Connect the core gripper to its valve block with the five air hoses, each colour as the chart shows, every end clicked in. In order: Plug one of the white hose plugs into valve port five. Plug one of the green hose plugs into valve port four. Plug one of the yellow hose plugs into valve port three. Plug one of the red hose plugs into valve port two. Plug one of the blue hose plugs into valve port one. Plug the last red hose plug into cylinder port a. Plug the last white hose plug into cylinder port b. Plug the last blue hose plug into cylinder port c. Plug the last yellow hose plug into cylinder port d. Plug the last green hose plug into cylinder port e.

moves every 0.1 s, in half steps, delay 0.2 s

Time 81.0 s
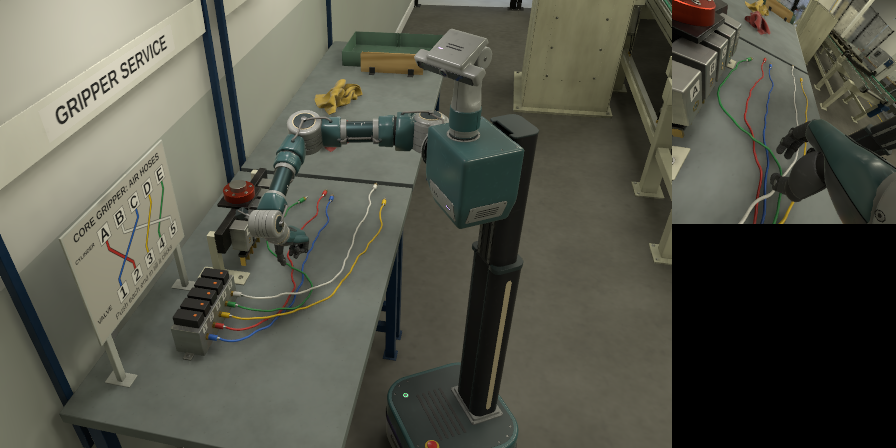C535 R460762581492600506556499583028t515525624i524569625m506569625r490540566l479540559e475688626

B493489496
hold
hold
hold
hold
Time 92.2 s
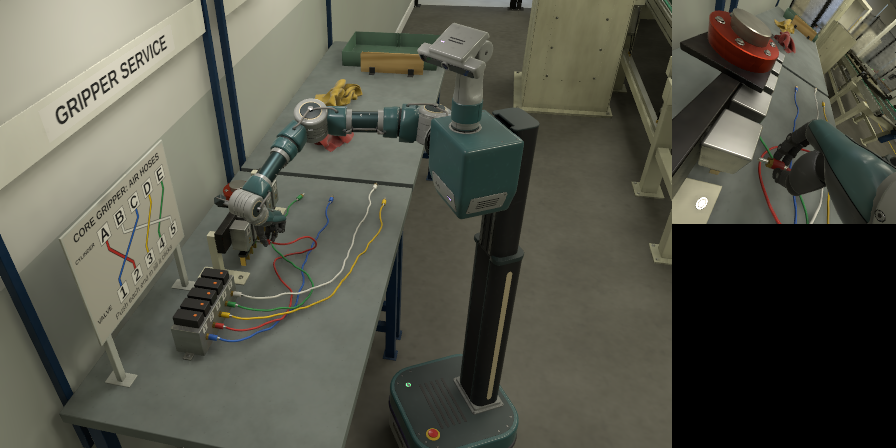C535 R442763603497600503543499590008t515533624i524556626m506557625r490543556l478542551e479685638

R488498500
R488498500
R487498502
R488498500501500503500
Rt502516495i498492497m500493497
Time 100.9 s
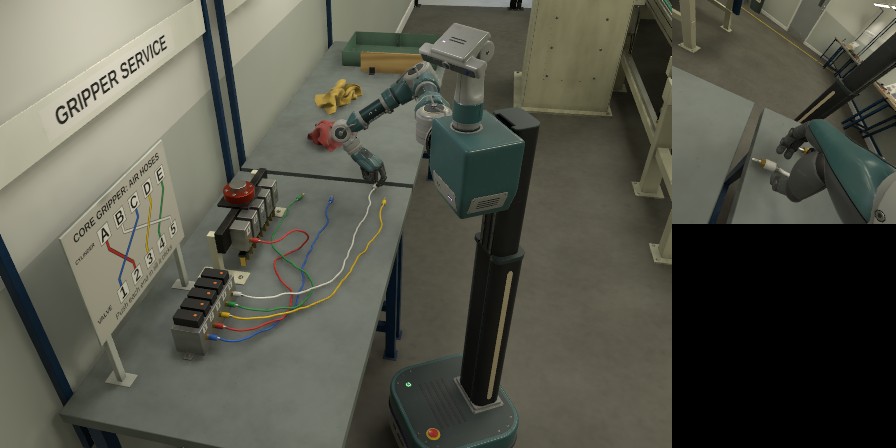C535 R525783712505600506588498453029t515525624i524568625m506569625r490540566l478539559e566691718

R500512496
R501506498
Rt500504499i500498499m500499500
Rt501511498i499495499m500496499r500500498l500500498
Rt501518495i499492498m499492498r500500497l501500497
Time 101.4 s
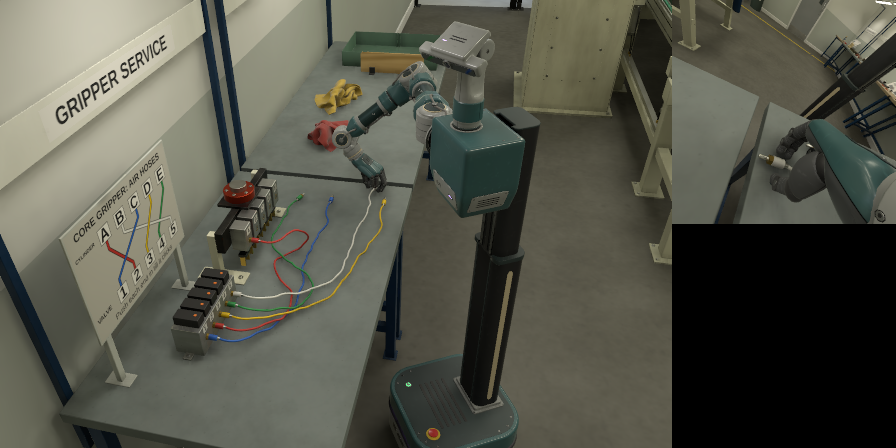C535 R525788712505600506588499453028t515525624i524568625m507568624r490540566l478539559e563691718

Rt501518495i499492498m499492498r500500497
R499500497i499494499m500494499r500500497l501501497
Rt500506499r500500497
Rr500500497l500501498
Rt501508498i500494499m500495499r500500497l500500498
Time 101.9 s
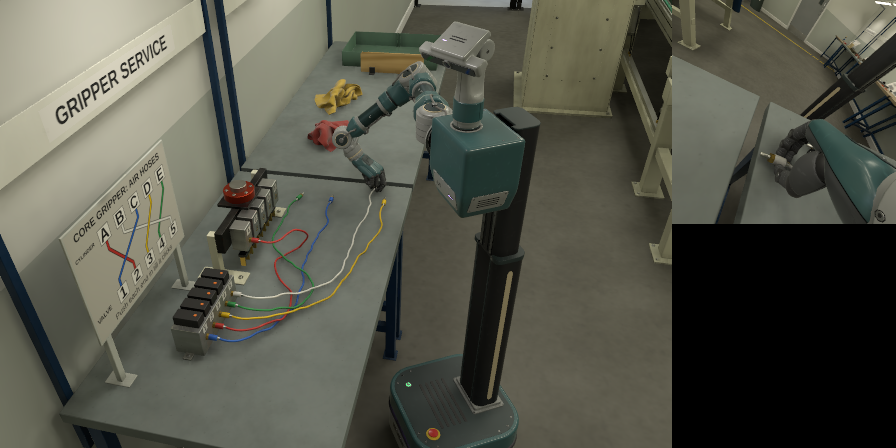C535 R526788712505600506588499453010t516538621i523563624m506563623r490540563l479539556e562691718

Ri500493498l500500498
Rt501509497m500495499r500501498l500501498
Rm499494499r500501498l500501498
Rt500510497
R500500500r499501499l500501499
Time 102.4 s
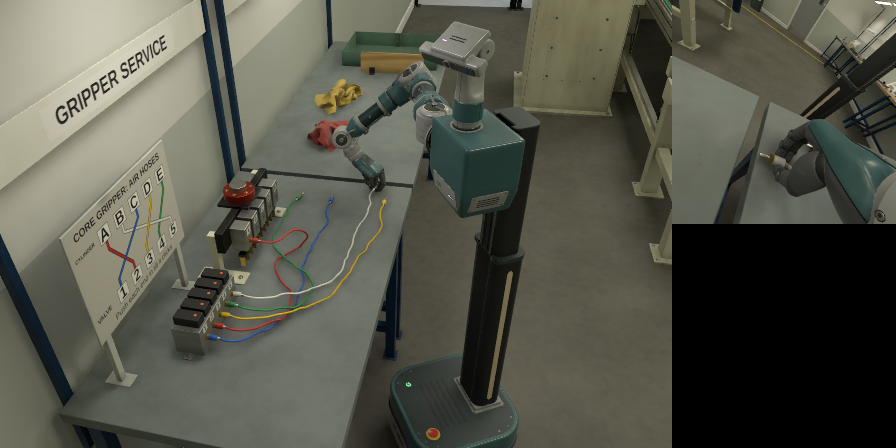C535 R526788712505600506588499453009t516537622i524561624m507561624r490541558l479541552e562691718

hold
hold
Ri499493498m500494498r500502499
hold
hold
hold
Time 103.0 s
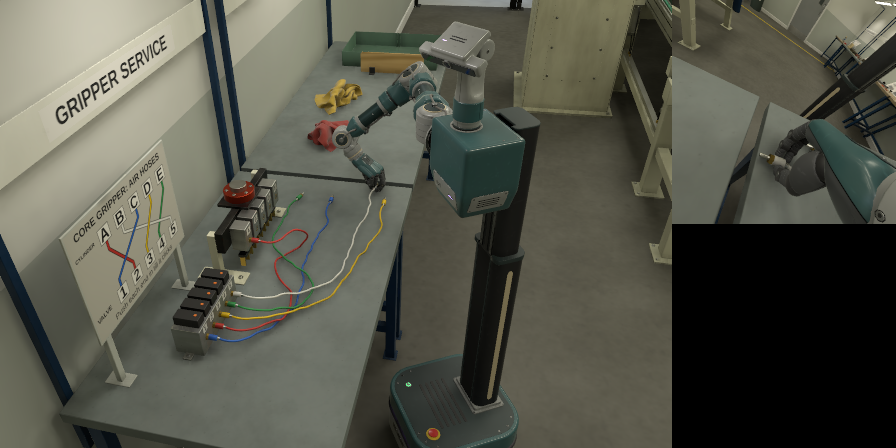C535 R526788712505600506588499453009t516537623i524561624m506561624r490542556l478542551e563691718

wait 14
R499500497
hold
hold
hold
hold
hold
hold
R498498499
hold
Rt501509497i499494499m500495498
Rt500506498i499495499m500496499
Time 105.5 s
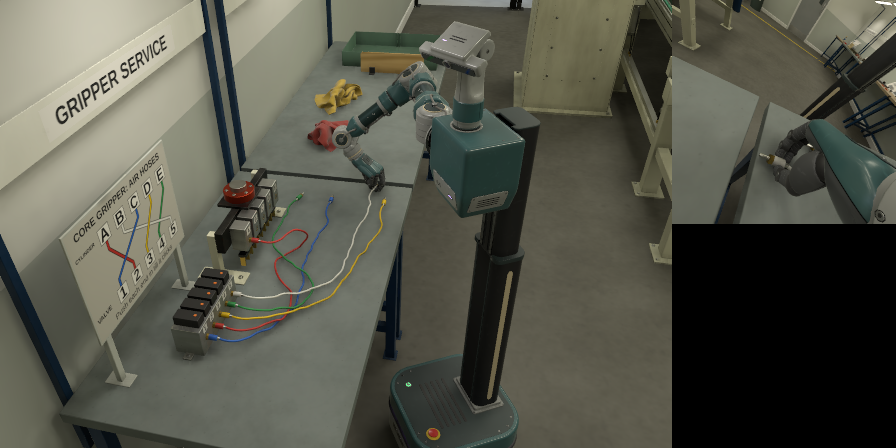C535 R525788712505600506588499453009t516537623i524561624m506560624r490543556l478542551e563691718

Rt500507498
R502496497
R501478498500498500500
R500458496500494500500
R490442478500480500500e516498500
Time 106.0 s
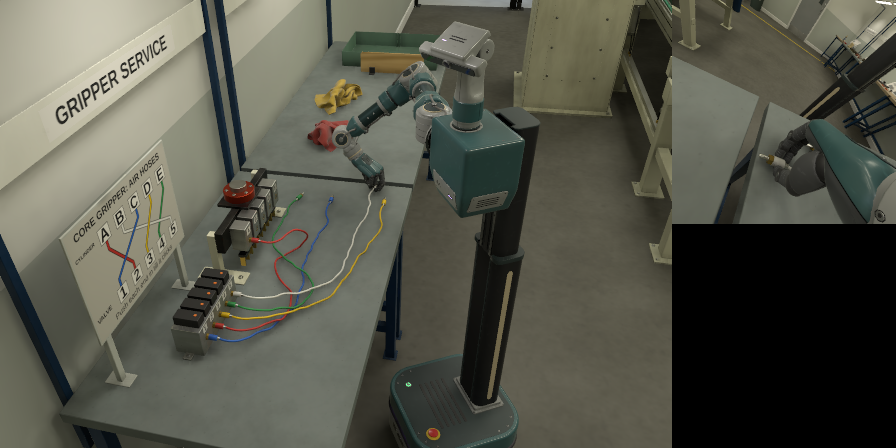C535 R525787712505600506589499453009t516536623i523560625m506560625r490543556l478542551e563691718

R473436456500464500500e497502501
R453452427500456500500t501510497i499494498m500495498
R437476406500454500500t501511496i499493498
R430486398500452500500t501510497i499494498
R430486395500454500500t501511496i499493498m500494497
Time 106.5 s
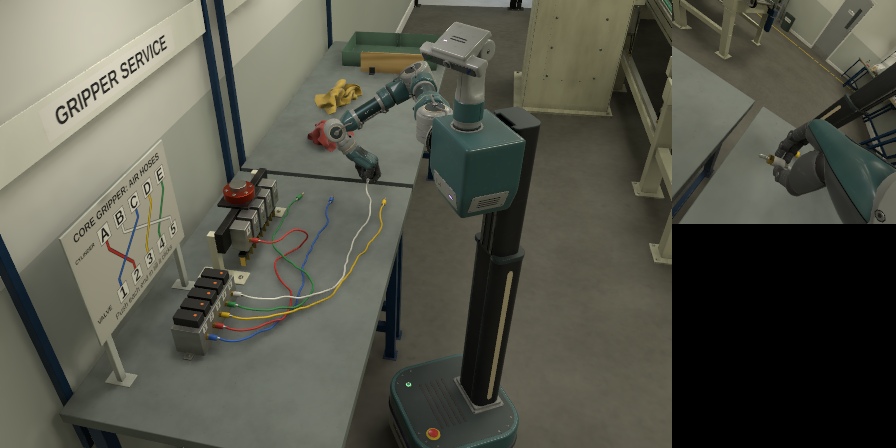C535 R520774704502600507597499475009t516536623i523560625m506560625r490543556l478542551e563690718

R432486396500454500500t501513496i499492498m500493497
R433486397500454500500
R435486398500454500500
R435486398497456501500t501514495i499492497e388496442
R434486400497456501500
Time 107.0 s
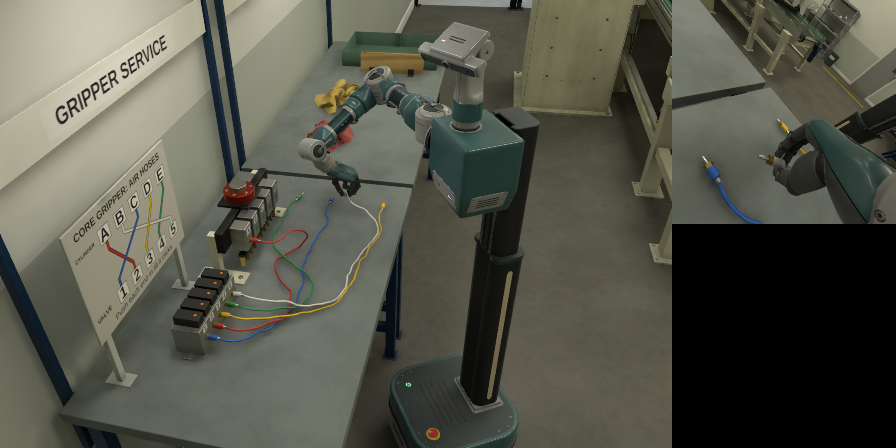C535 R498770674499600508597499523008t516536623i524560625m507560624r490543556l478542551e532691711

R434484400499454502500t501512496i499493498m499493498
R435486398500454500500t501509497i499495498m499495498
R435486398499454502500
R435486398499454502500i499494498e424488405
R437484399499454502500t501511497m500494498e432474396
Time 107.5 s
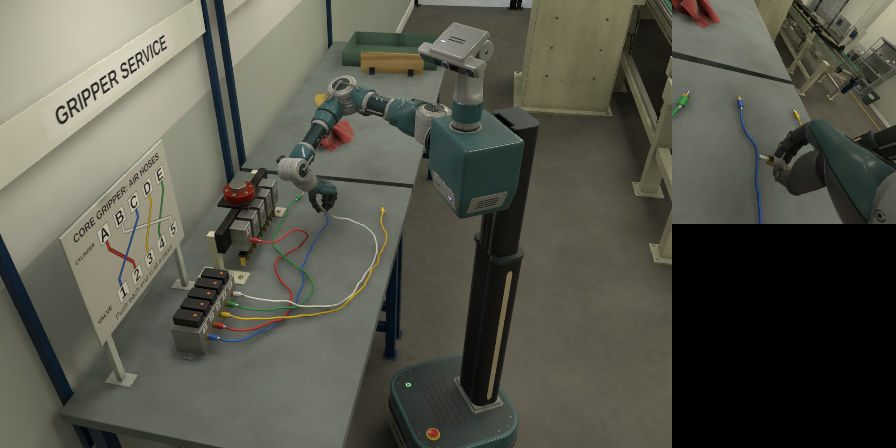C535 R479767647497600506579499562009t515536623i524560625m506560625r490543556l478542551e503690692

R434484400499454502500t501510497m500495498e441476395
R434486404499456502500t501511496m500494497e454474398
R427488426499464502500t501511497m499494498e467472411
R421488453501474503500t501512496i498493498m499493497
R434492482501486503500t501514495i498492498
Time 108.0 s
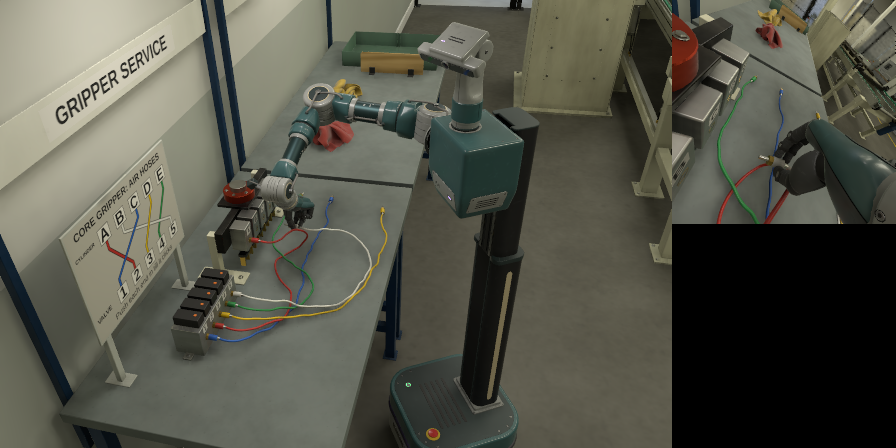C535 R460764620494600503546500589009t515536624i524559625m507560625r490543556l478542551e485685664

R457498502499496502500t501515495m500492497
R480500507t501513496i499493498m500493497
Rt501510497i499494498m500494498
hold
hold
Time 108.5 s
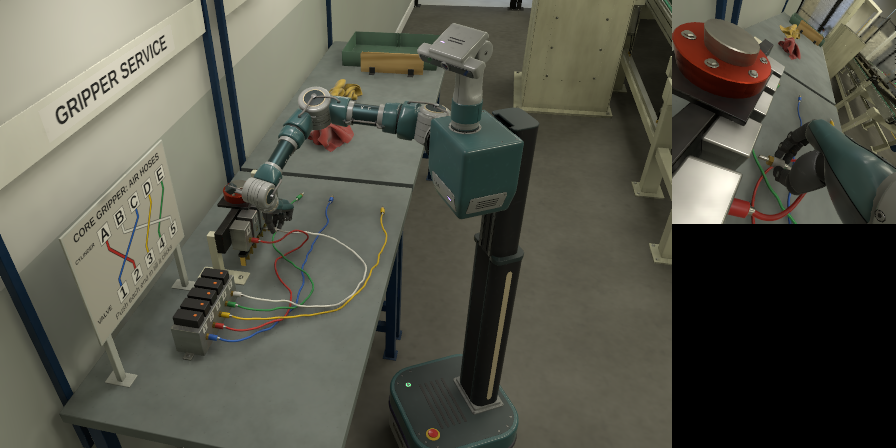C535 R447763617494600503538500592008t515536624i523559626m506560625r490543556l478542551e482683654

hold
hold
R504498500
hold
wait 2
R491500499500504496500
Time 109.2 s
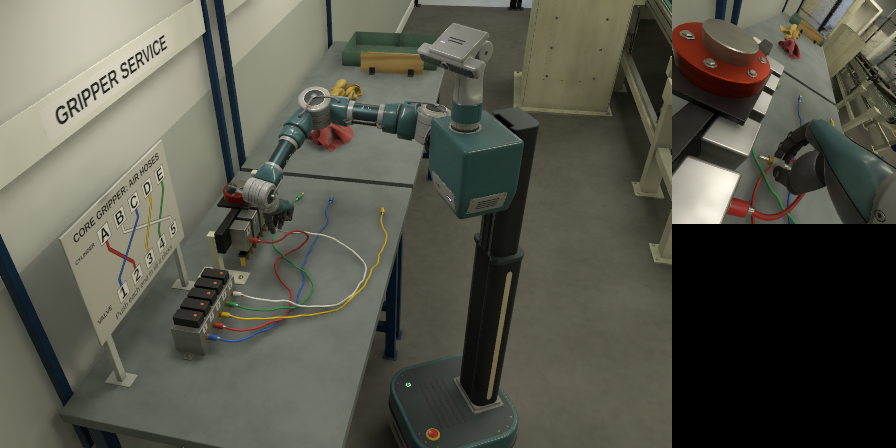C535 R447763617493600503538500592009t515536624i523559625m506560625r490543556l478542551e482683654

R479500499501508491500
R479500499500506493500
R485498502
R488498504
R489498503501500503500
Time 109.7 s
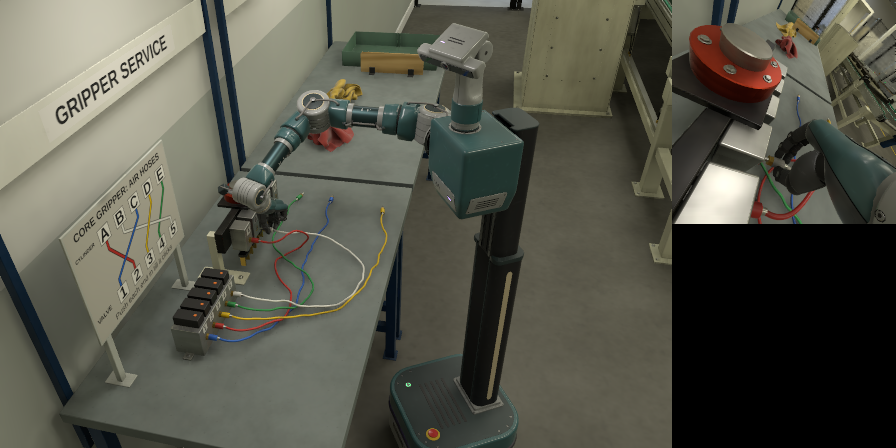C535 R443763617498600503542498591009t515536624i523559625m506560625r490543556l478542551e481684651

R488498500
R489498498501502503500
R491498499t502512496i499493498
Rt502513496i499492498m500493497
R496498500t502515495i499491497m500492496
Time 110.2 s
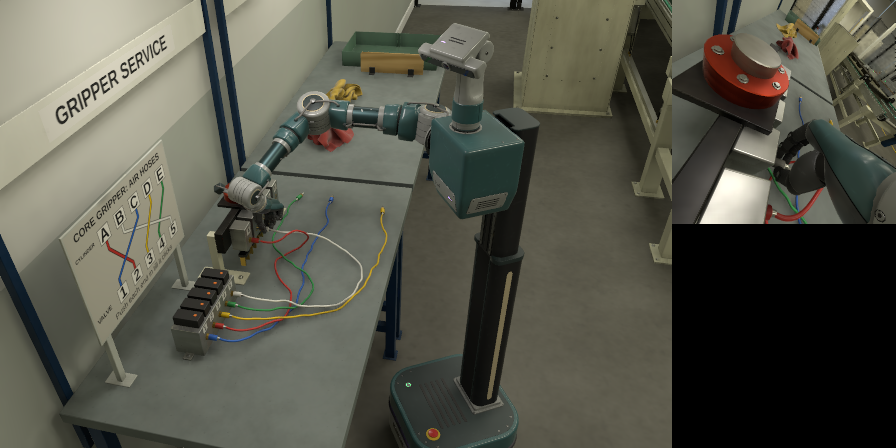C535 R440763618497600503542499591009t514536624i523559625m506560625r490543556l478542551e481685650

Rt502516494m500491496
hold
R497496498501500503500t503524490i498487495m499487494
R490496497501502505500t503526489i498486494
R484496495500504507500i497485494m499486493
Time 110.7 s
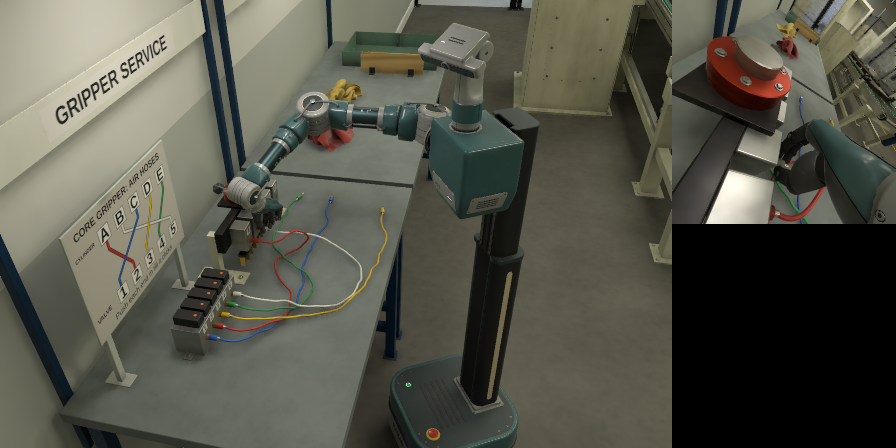C535 R439763618497600503543499590008t515536624i524559626m507560625r490543556l478542551e481685650

R480496498500502507500
R476494497500502507500t504525489
R474496496500502507500
R474496496
hold
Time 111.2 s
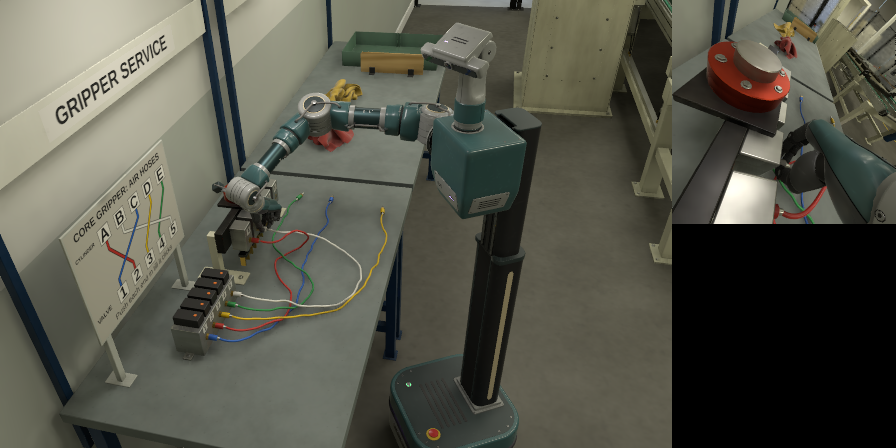C535 R438762618494600504545499589007t513539623i523560626m506561626r490543556l478542551e481685648

hold
R489498498498496499500
R497498498499494495500
R507498497
R515500495
R515498495
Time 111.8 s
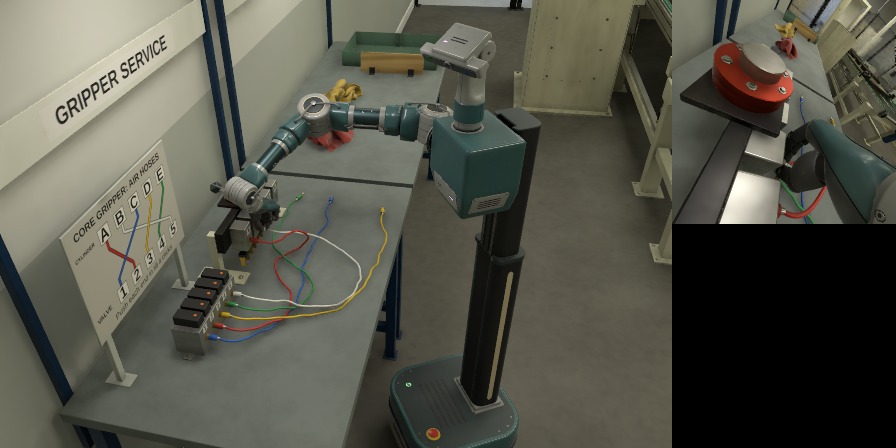C535 R437762618496600504544498590006t514541623i523561626m506562626r490543556l478542551e480686647

hold
R512498496t502519492i498485495m498486494
Rt501514495i498488496m498489496r500500501
R508500495t501511496i498490497m499491496r500499501l501499501
R502502497498500499500t501503498i499496498m500497498r500498502l501498502
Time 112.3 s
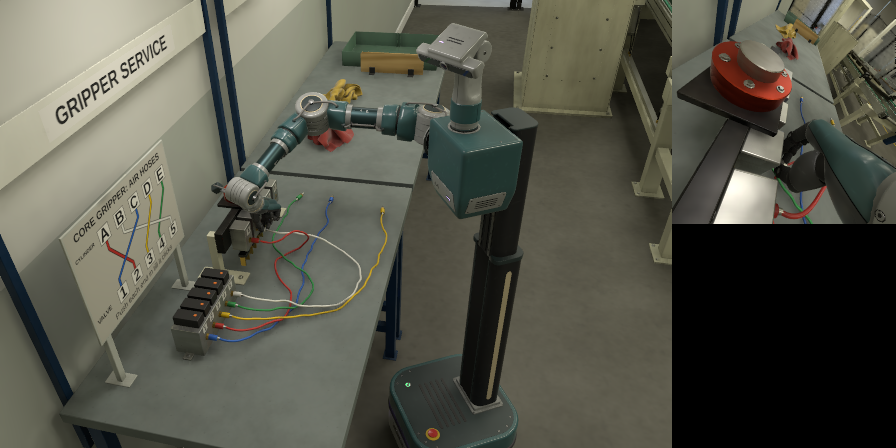C535 R438762618495600504543498590005t516540623i524560626m507560626r490543556l478542551e481685649

R494506499t500489502i500506500m500506500r500499504l501499503
Rt500482503i501511501m500511501r500498508l501499506
Rt500481503i500512501m500512502l500499505
Ri500509500
Rt500496500i500503500m500502500r500500502l500500502
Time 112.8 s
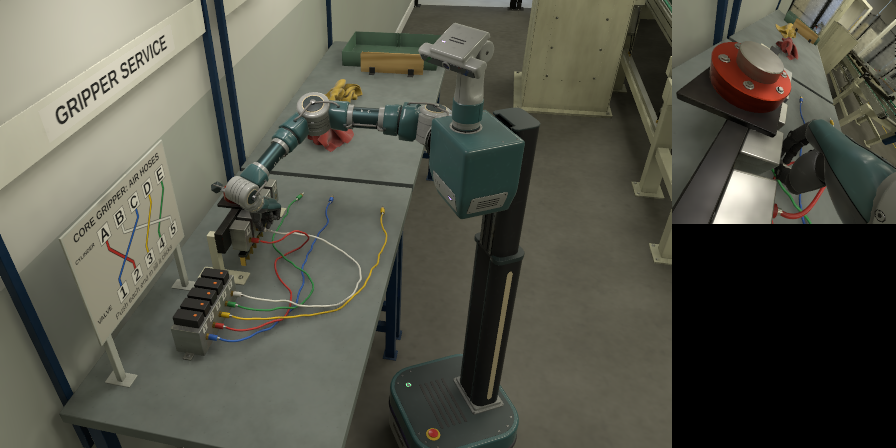C535 R438762618496600503543499590011t515536623i524562625m506562625r490541561l479540555e481685648

Rl500500502
Ri500498500
R504494498
R511482497i500499500
R522466494500504500500
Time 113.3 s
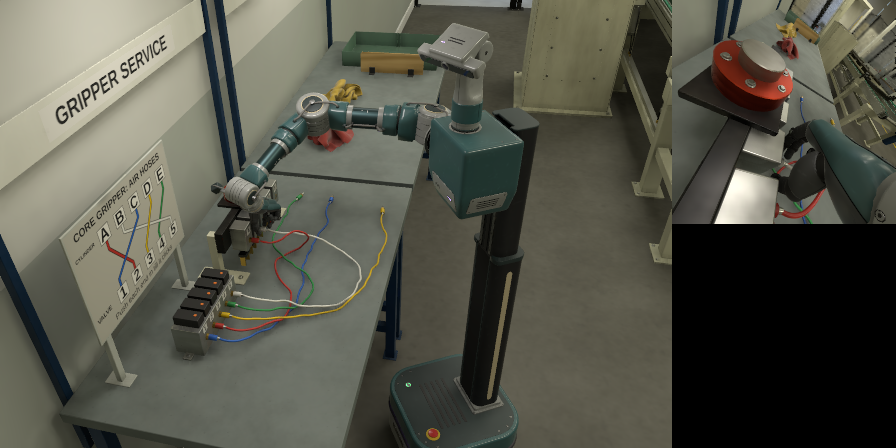C535 R438762618496600503543499590029t515525624i524569625m506569625r490540566l478539559e481685649

R545454492500518500500e504468512
R563452496500534500500e507456516
R568472522500544500500
R564496557500550500500
R556514585501552498500
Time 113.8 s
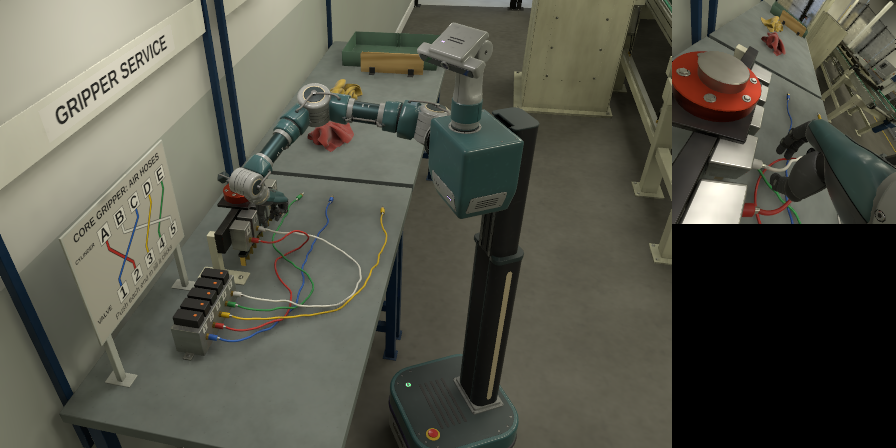C535 R446754617496600504555499584028t515525624i524568625m506569625r490540566l478539560e482678652

R550524595501550498500
R548528599501550498500
R549528597501550498500
R549528597503550499500
R548528599503548499500
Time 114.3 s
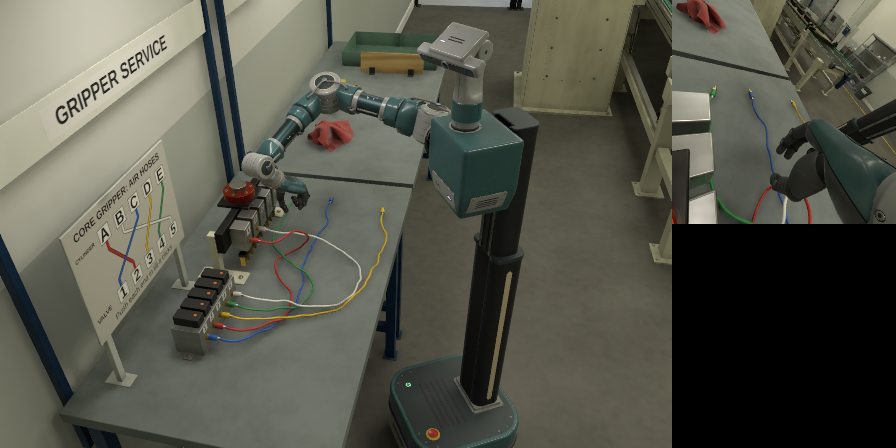C535 R461757638498600506586499550028t515525624i524568625m506568625r490540566l478539560e491680675

R547528598500548500500
R547526598500550500500
R548526599502550501500
R548526596502548501500
R543526588500544500500
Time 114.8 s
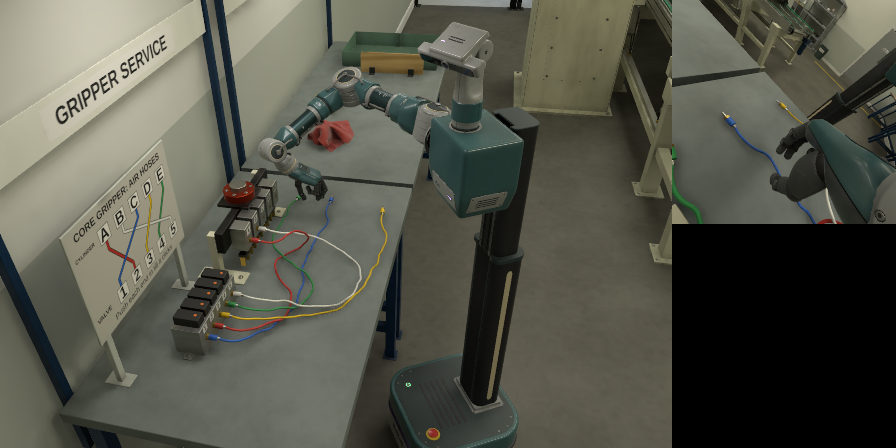C535 R473765665501600507600498506028t515525624i524568625m506568625r490540566l478539560e509685698

R537522578501538498500
R529514557503528499500
R519508535502518501500
R510504515502510501500
hold
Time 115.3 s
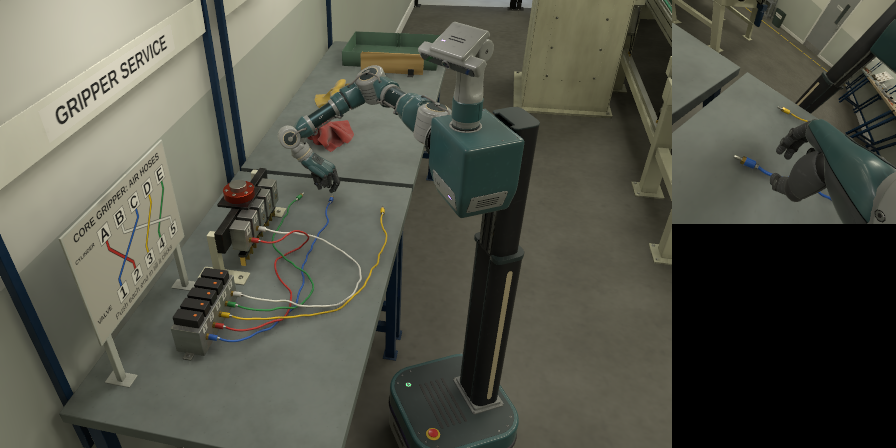C535 R484771688504600507595498468028t515525624i524568625m506568625r490540566l478539560e527689709

R503498499500500500500
hold
hold
hold
hold
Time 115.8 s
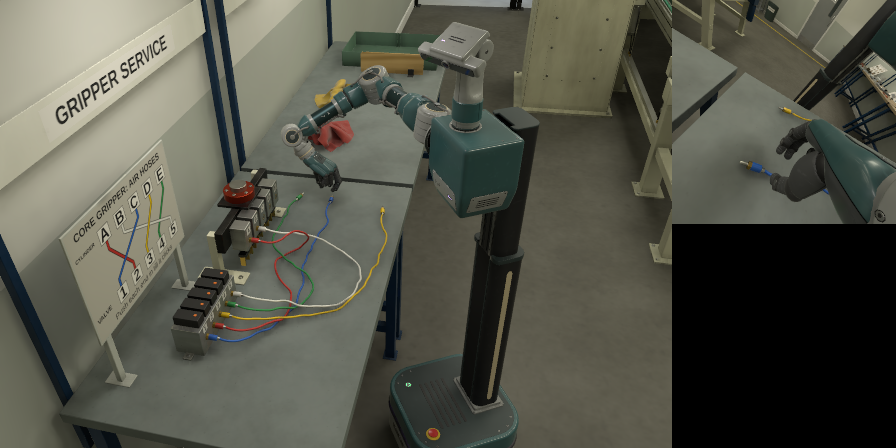C535 R485772690504600507593499464028t515525624i524568625m506568625r490540566l478539560e529690710

hold
R506518506
R508538514
R509556517500502500500
R510562515
R507548509
R503528502
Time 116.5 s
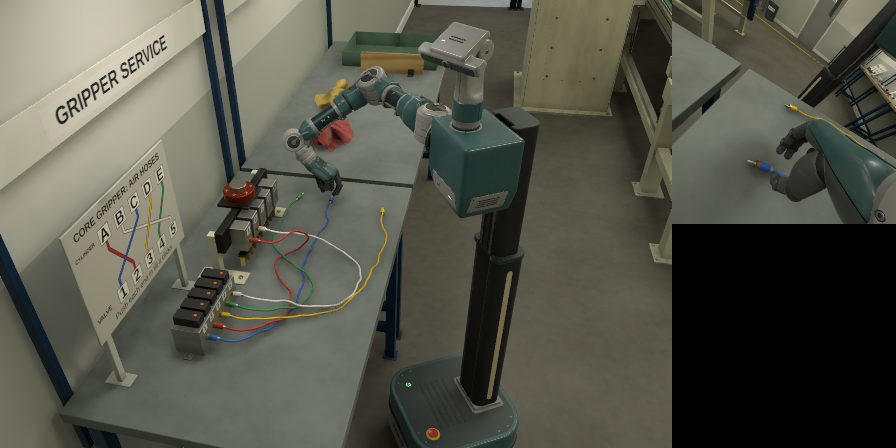C535 R486779692504600507593498464028t515525624i524568625m506568625r490540566l478539560e527691709

R503516499
R503512499e498508496
Re497508498
R503502499
hold
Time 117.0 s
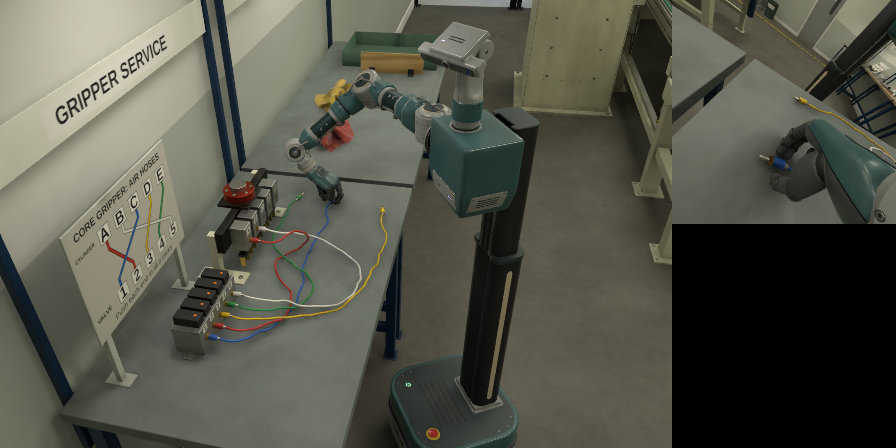C535 R486788694504600507593498463028t515525624i524568625m506568625r490540566l478539560e524693707

hold
Rt500505500i500495500m500496501
R503500499
Ri500494500m500496500
Rt500504500i500494500m500495500
Rt500504500i500494500m500495500
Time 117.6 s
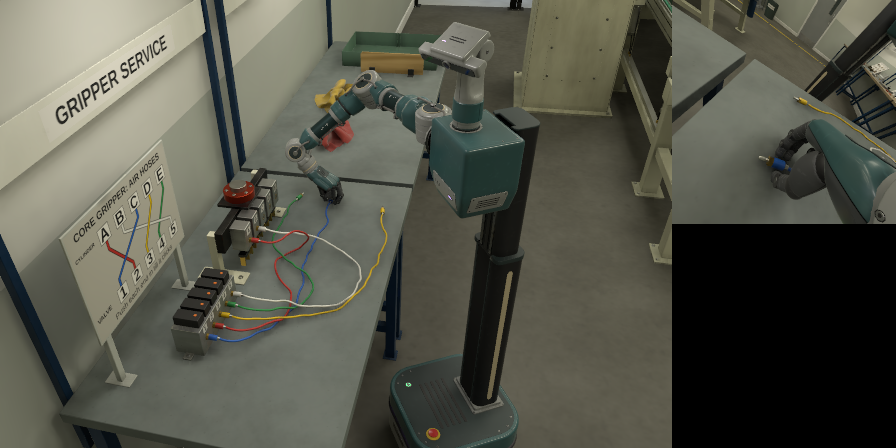C535 R487788694504600506593498463021t515529624i524564626m506566626r490540566l478539560e524693707

Rt500504500i500494500m500495500
Rt500504500i500494500m500495500
Rt500499500i500499499m500495500
Rm500498500
Rt500508498i499494498m500499499l501500499
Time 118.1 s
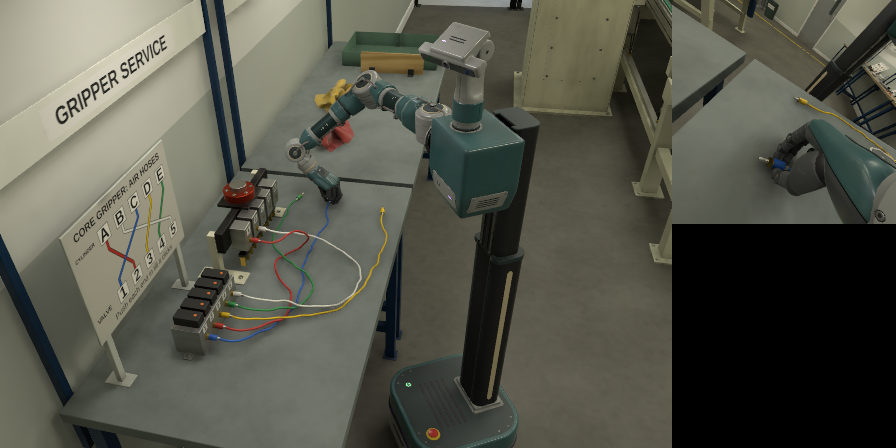C535 R487788694504600506593498463012t516532625i524558626m506560625r490540566l478539560e524693707

Rt501516495i498491498m500497498r500500497l501500497
Rt502521493i498490497m500494497
Rt502518494i498490496m500493497r500500497l501500497
Ri498489496r500500497l500500498
Rl500500498
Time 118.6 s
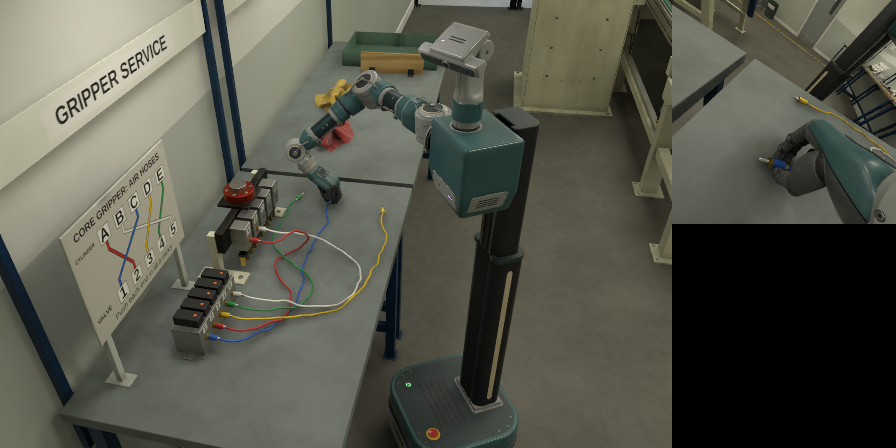C535 R486788694504600507593498463009t515534624i524556626m506559625r490540563l479539557e524693707

Rr500500497l500500498
hold
Rr500501497l500501498
hold
hold
Rr499501498l500501498
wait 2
R503478499r500502499
R502456497500494500500
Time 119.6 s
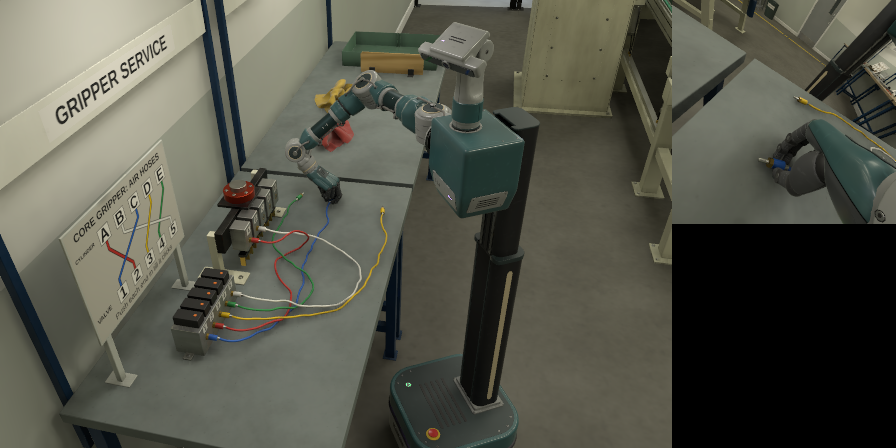C535 R487788694504600507593498463009t515533624i525556626m507558625r490541556l478541551e524693707

R500442488500476500500
R495440476500460500500t502515496i497491497m499494498l500501500
R483452450500450500500t502516495
R474468426500446500500t502518494i497489496m499493497
R468478413500446500500
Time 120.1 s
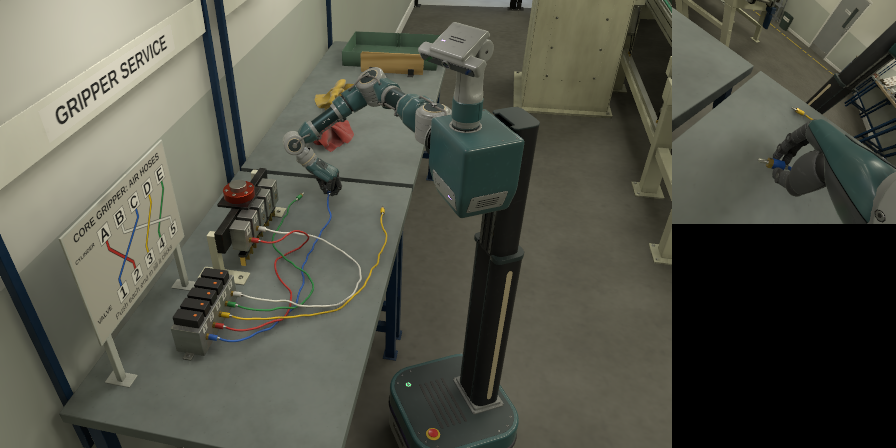C535 R486777692503600507598499479009t515533624i525556626m507559625r490543556l478542551e527691709

R467482411500446500500m500492496
R470482410500446500500
R471482413500446500500
R471482413499446502500
R469482412499446502500e440488441
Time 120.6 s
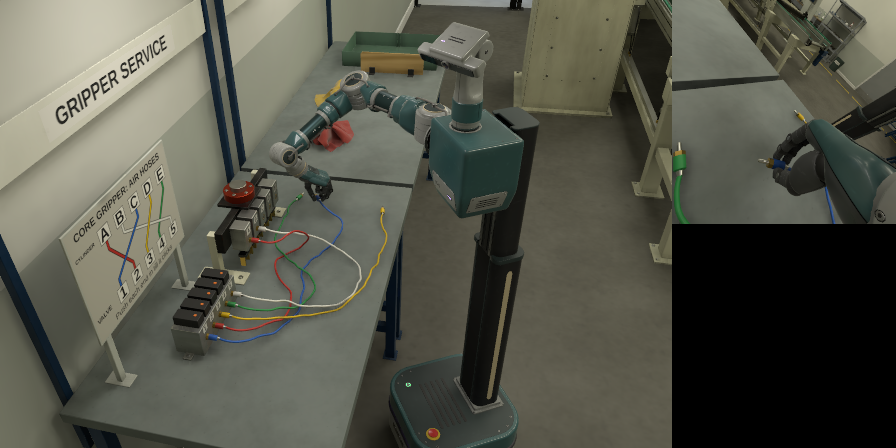C535 R477771670499600507595499530008t515534624i524556626m506558625r490543556l478542551e512690700

R469482412500446500500
R469482412500446500500t502516495i497490496m499494497
R469482412499448502500t502513496i498491497m499495498
R467480415499448502500
R453484435499456502500
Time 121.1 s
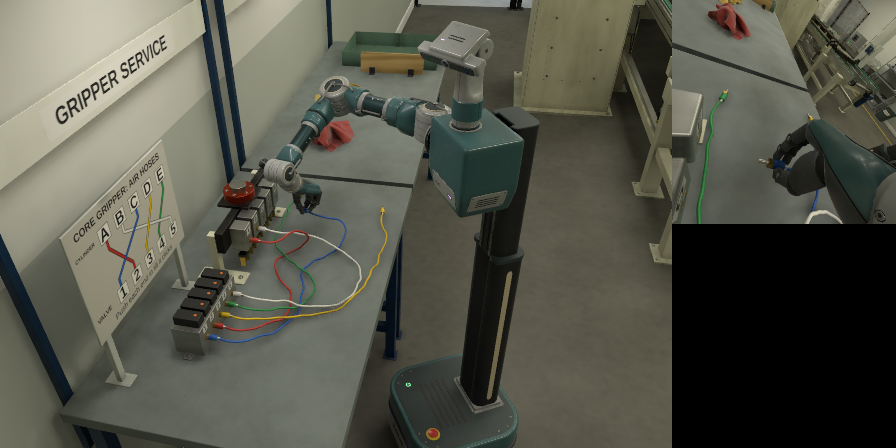C535 R468767649496600506572499569008t514534624i524556626m507558625r490543556l478542551e496688683

R440488457499466502500
R444492481500482500500
R459496499500494500500t502515495m500493497
R481500505t502516495i497490496
hold
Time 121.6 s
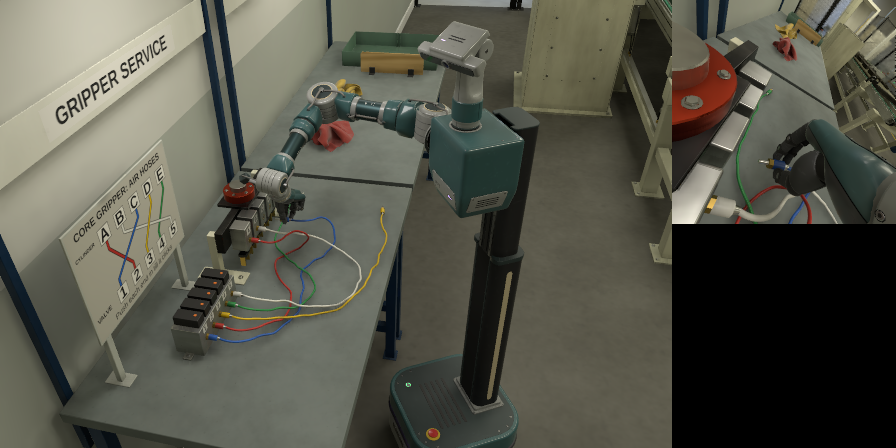C535 R453763631494600503539499592009t514533624i525556626m506559625r490543556l478542551e487686669

R503498499
hold
R501498498
R499498497500510500500
R497498498500518500500e496496488
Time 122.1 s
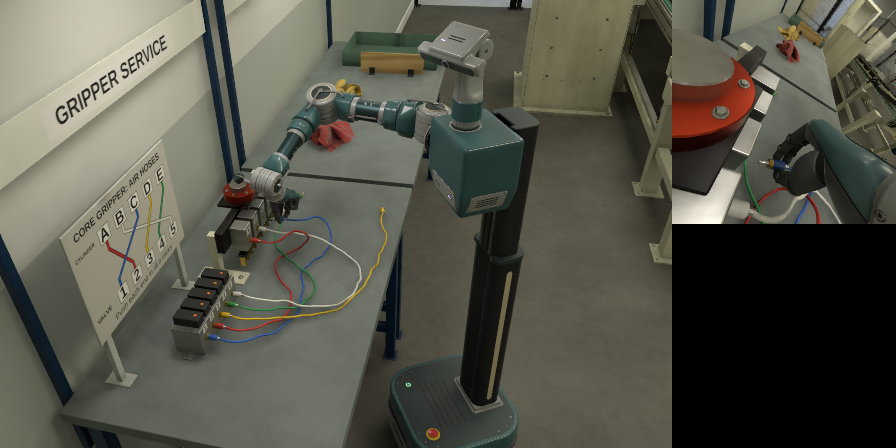C535 R450763632494600503538500592009t514533624i524555626m506559625r490543556l478542551e487686669

R496498500500520500500
R496496500500518500500
R495498501500512500500
R492500502
R487498502
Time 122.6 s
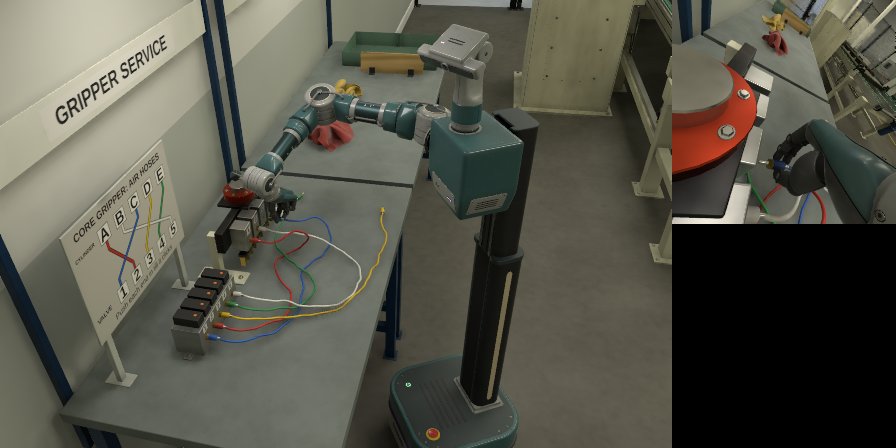C535 R449763632495600504551500586009t514533624i524555626m506559625r490543556l478542551e486686667

R486498501
R486498501
R487498502
R488498500501500503500
R489498498
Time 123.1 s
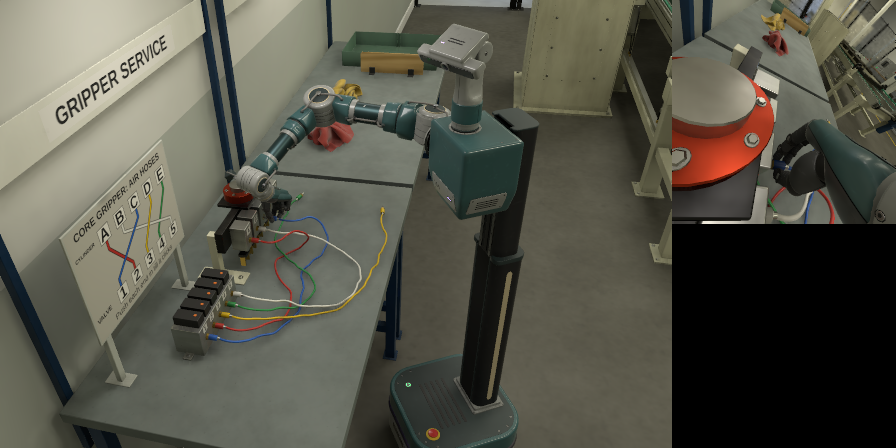C535 R444763633495600504552499585009t514533624i524556626m506559625r490543556l478542551e486686665

R491496499501500503500t503518494i497489496m500492496
hold
hold
R499498497
Re499492497
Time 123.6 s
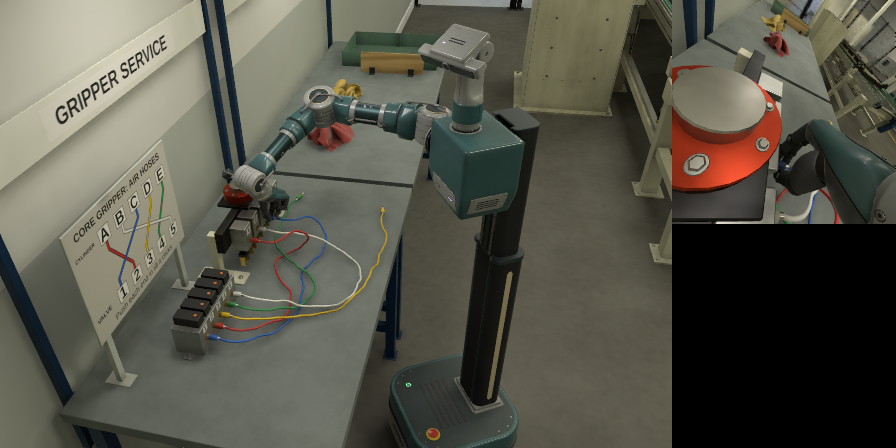C535 R443763633494600504552500585008t513534624i524556626m507559625r490543556l478542551e485686664

R496498495501502503500t504526490i497484494m499488495
R489498496501504505500t505528488i497483493m499487494
R484496495500504507500m499486494
R479496497500502507500t505527488i496482492m499485493
R475496495500502507500
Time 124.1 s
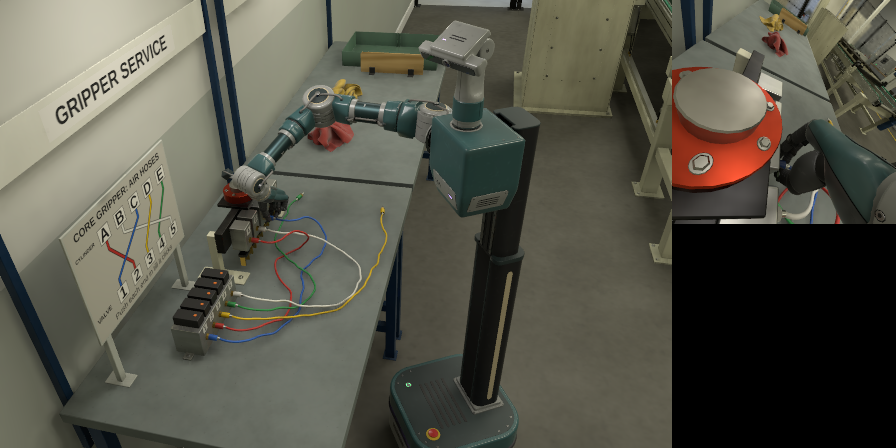C535 R442763633493600505554500584007t513536624i525557627m507560625r490543556l478542551e485685663

R473496495500502507500
R478496494500500507500
hold
hold
hold
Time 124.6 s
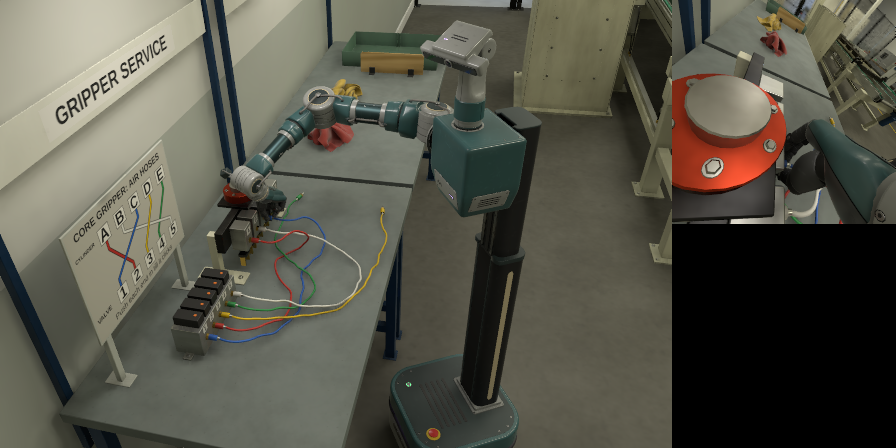C535 R440763633490599506556500583007t512539623i526558627m506563626r490543556l478542551e484686661

R489496496498496499500
R495498497498494496500
R505500496498496496500
R515500495
R515500495
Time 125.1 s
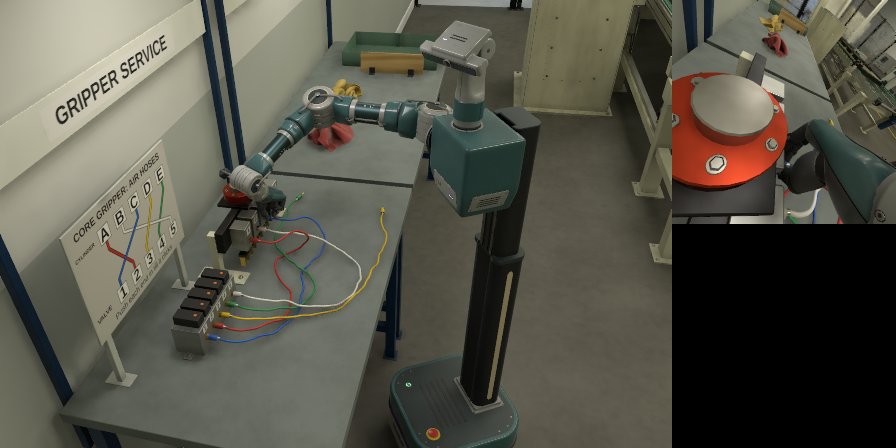C535 R440762633492600506554499584005t512540622i526558627m506563627r490543556l478542551e484686661

R513500494
hold
Rt503519492i495483494m498486493
Rt503516494i495485495m498488494r500500501l500499501
R505500496t502510497i496491497m499493496r500499502
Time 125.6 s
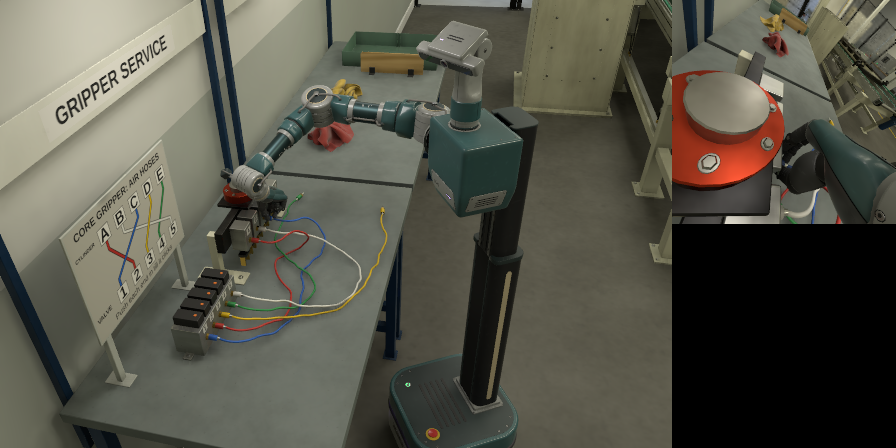C535 R441762633492600505554500584005t515539623i526557627m507561626r490543556l478542551e484685663

R499502497t501497500i497502499m500502499r500499504l501498504
Rt501489501i498511499m501508500r500498508l501499504
Rt501487501i499512499m500509500r500498507
R501500498t500489501i499510499m500508500l500500502
Rt500496500i500504499m500503500r500500502l500500502
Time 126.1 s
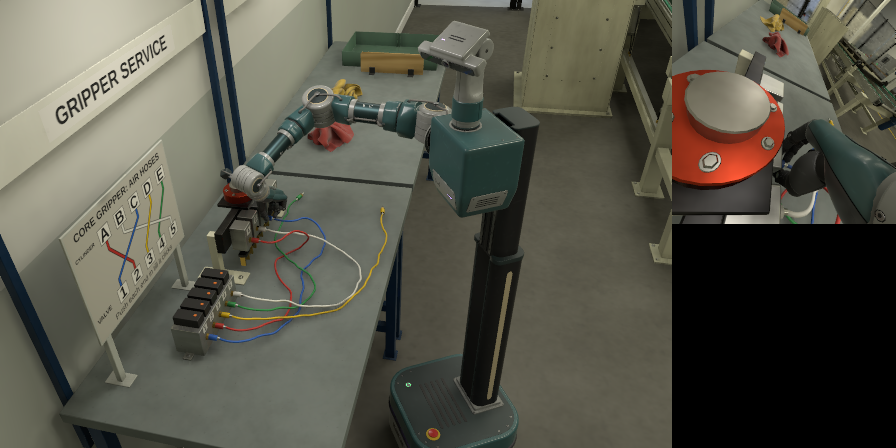C535 R441762633493600505554500584017t515532624i524563626m506565625r490541562l478540555e485685662

Ri500500499m501500500r500500502
Ri500499500m500499500l500500502
Rm500499500
hold
R508490498
R516474496l501499501
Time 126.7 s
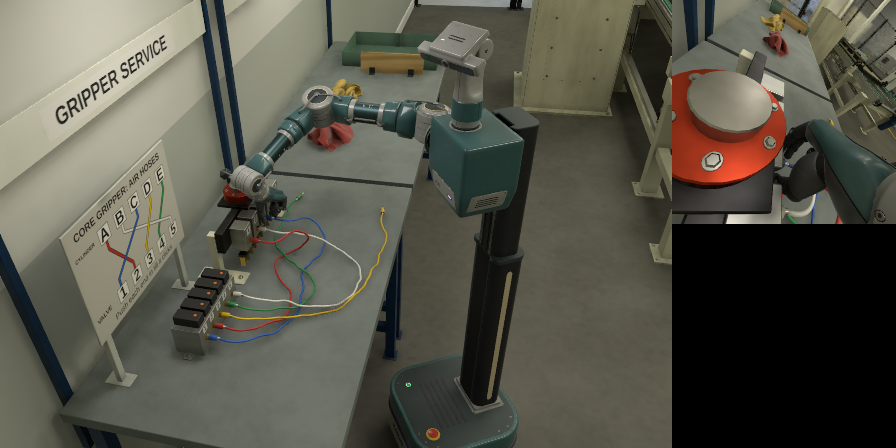C535 R441762633493600505554500584029t515525624i524569625m506569625r490540566l478540558e485686662

R536458494500508500500e506470513
R562450490500522500500e511460521
R585460497500534500500e518474536
R600486520501540498500e528496559
R605508539501542498500e538510574
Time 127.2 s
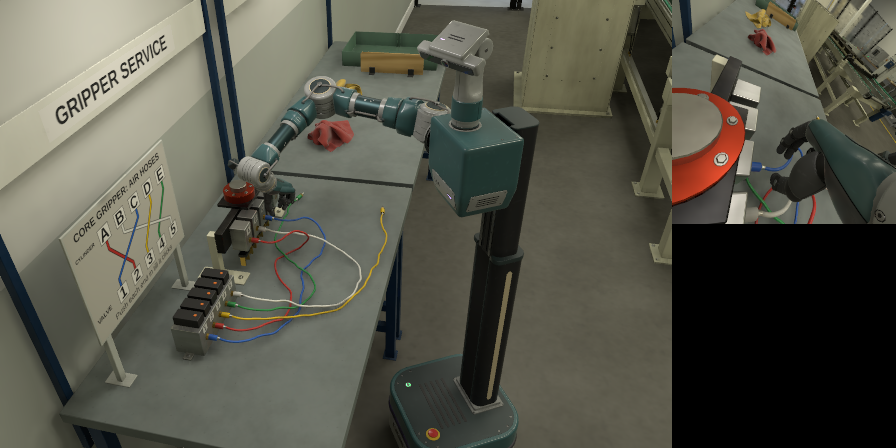C535 R450754631493600505562500578028t515525624i524569625m506569625r490540566l479539559e486680666

R604522548498542499500e544518578
R603528550499542497500e552518577
R603528550499542497500e559518577
R603528550499542497500
R602528552499540497500
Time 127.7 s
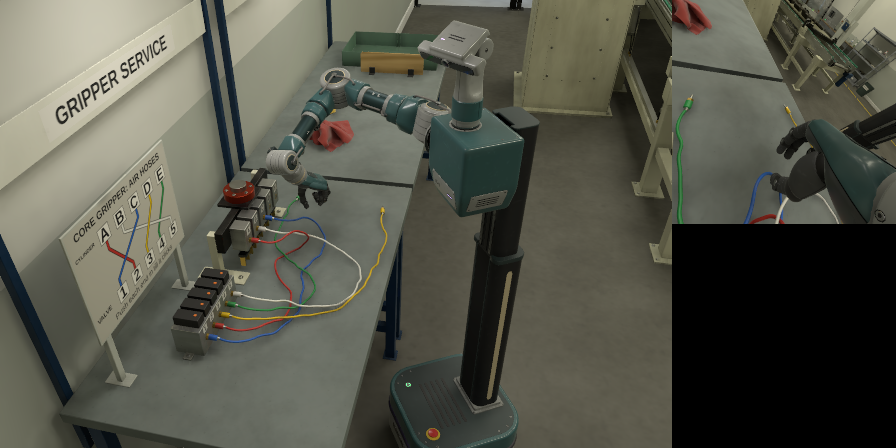C535 R478758643496600508587500549028t515525624i524569625m506569625r490540566l479539559e497681685

R602528552500540500500
R602528552500540500500
R602528552499540497500
R600526551499540497500
R595526547500538500500
